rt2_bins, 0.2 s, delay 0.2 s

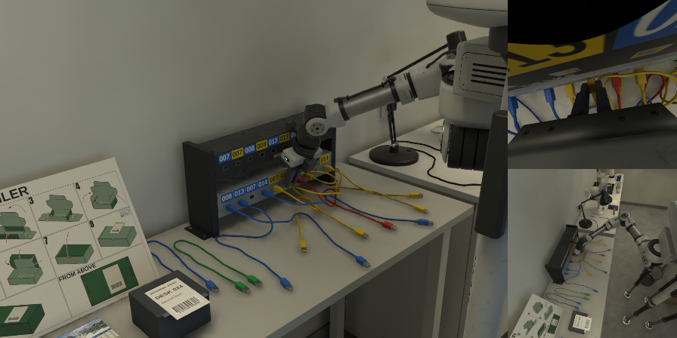R 822 -124 848, 45 0 -89, 0 -100 0, 13. Camera -183 848 1457, 71 -59 -38, -65 -76 -3

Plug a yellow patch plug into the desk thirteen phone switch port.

0 123 128 128 128 128 128 255
